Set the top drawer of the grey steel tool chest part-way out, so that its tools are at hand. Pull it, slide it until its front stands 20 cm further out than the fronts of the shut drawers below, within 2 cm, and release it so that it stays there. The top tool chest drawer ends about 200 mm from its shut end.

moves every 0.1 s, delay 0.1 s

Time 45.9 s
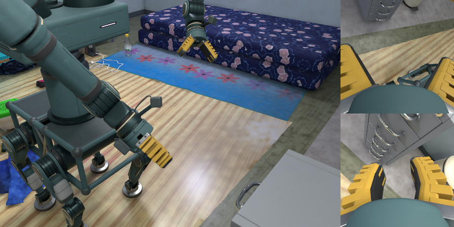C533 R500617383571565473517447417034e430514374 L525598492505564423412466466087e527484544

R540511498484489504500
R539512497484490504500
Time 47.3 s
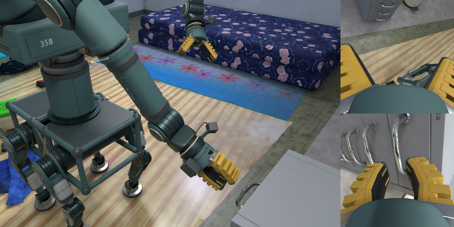C533 R533630379573559465546420461027e454529396 L525598492505564423412466466087e527484544

R510507498
R520514495
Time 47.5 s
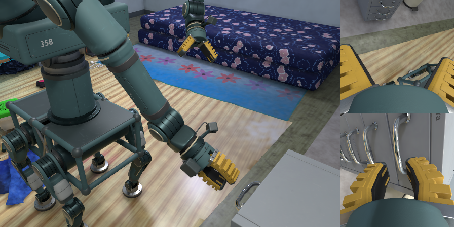C533 R535631378573559465546420461027e454531397 L525598492505564423412466466087e527484544

R523518494
R521516493
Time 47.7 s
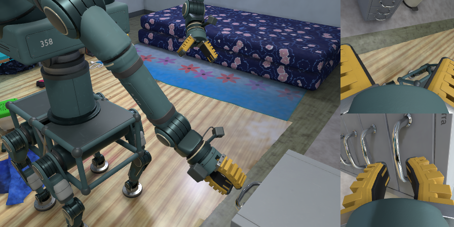C533 R540635377573559465546420461027e455538400 L525598492505564423412466466087e527484544

R515512494
R511509496500500500473
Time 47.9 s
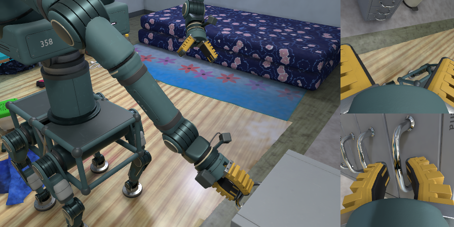C533 R543638375573559465546420461027e455544404 L525598492505564423412466466087e527484544

R506505498
R503502499
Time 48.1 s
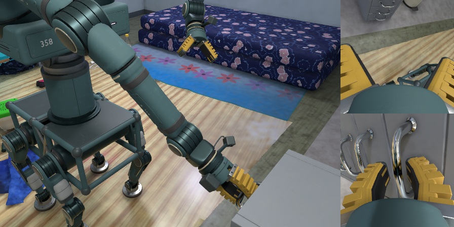C533 R545639375573559466546421461023e455547406 L525598492505564423412466466087e527484544

hold
hold
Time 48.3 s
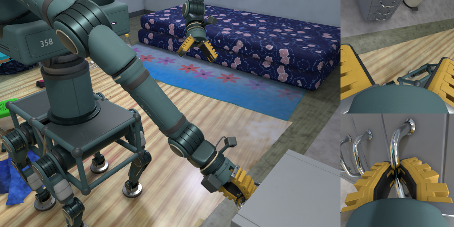C533 R545639375573559465546420461006e455547406 L525598492505564423412466466087e527484544

hold
hold
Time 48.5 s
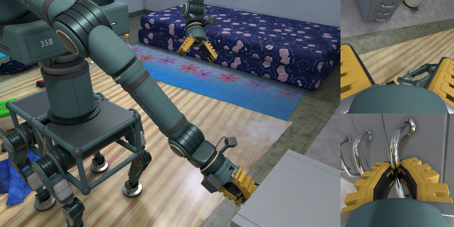C533 R545639375573559465546420461006e455547406 L525598492505564423412466466087e527484544

hold
R496501503
R493501506
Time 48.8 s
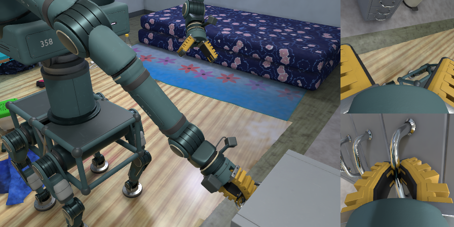C533 R545639375573559465546420461006e455547406 L525598492505564423412466466087e527484544

R488501510
R482502516e502482492
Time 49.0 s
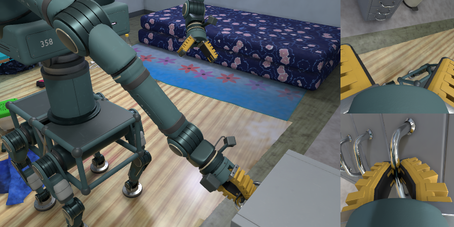C533 R544639376573559464545420461006e455545405 L525599492505564423412466466087e527484544

R473502524501499501500
R466502529501499502500
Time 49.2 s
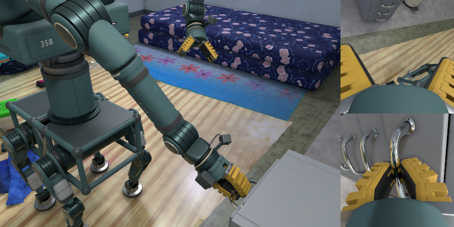C533 R539639380573559465546420461006e456540403 L525598492505564423412466466087e527484544

R462502532501500502500
R458501536501500502500
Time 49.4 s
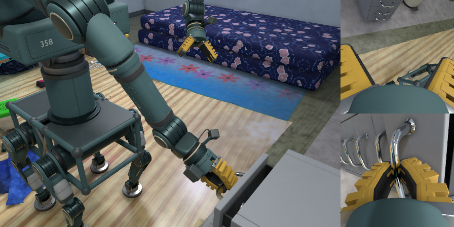C533 R532639386572560465546421460006e456535400 L525598492505564423412466466087e527484544

R456501537502499502500
R457501537
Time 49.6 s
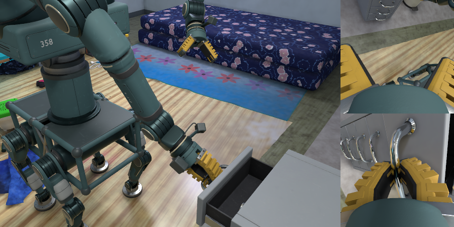C533 R522639394572561466548422459006e455532398 L525598492505564423412466466087e527484544

R462501532501500501500e500493498
R467501528501500502500
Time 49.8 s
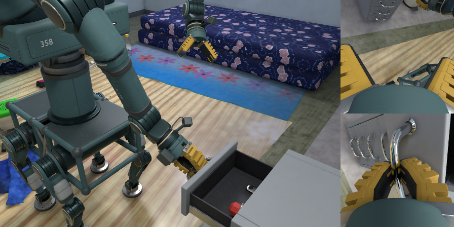C533 R514639401571562467548422459006e455530397 L525598492505564423412466466087e527484544

R477501519
R484500513500500501519
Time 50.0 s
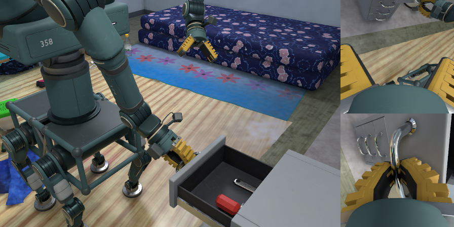C533 R509639405571563467549423459005e455530397 L525598492505564423412466466087e527484544

R491500507
R495500504
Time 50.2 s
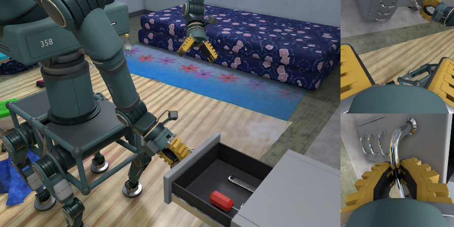C533 R507639407570563467549423459005e455530397 L525598492505564423412466466087e527484544

hold
hold
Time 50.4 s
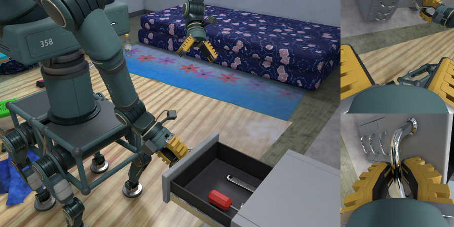C533 R507639407570563467549423459026e455530397 L525598492505564423412466466087e527484544

hold
R500500500
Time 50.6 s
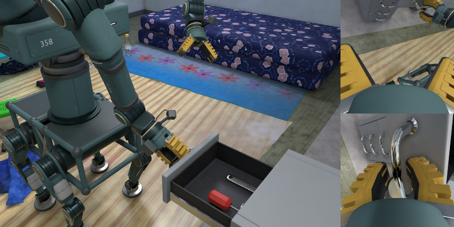C533 R507639407570563467549423459027e455530397 L525598492505564423412466466087e527484544

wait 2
R495495502
R488489505501500500508
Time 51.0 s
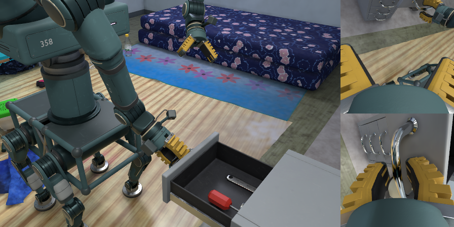C533 R507639407570563467549423459027e455529397 L525598492505564423412466466087e527484544

R480482509
R475478512500500500540
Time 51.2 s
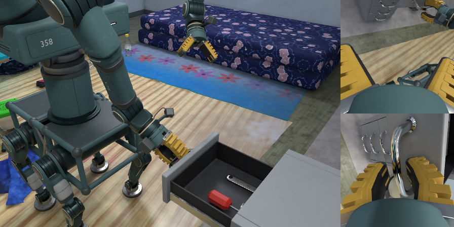C533 R503636409570563467549424458027e454526395 L525598492505564423412466466087e527484544

R472475514499500500540
R472474513500500500540e498480495
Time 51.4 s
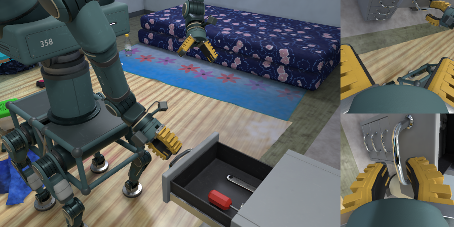C533 R498631412570563467549424458034e453522394 L525598492505564423412466466087e527484544

R478479510500500500540e499484497
R484486507500500500520e499490498
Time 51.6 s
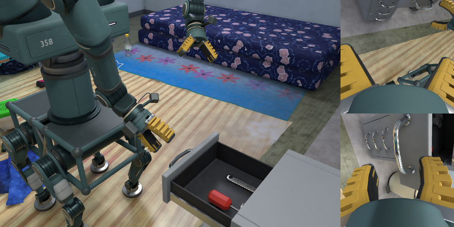C533 R492626414570563468549424458068e453518393 L525598492505564423412466466087e527484544

R491494504
R498498501
